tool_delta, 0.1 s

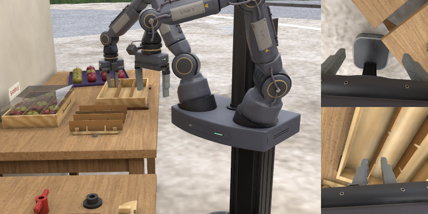R -242 483 1857, 0 100 0, 88 0 47, 23. L -34 345 1246, 0 100 0, -71 0 71, 110. Base. Camera 578, -1 31 95, 100 3 0

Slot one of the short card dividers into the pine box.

R477484499500500480500 L500500500500500500500 B500500500
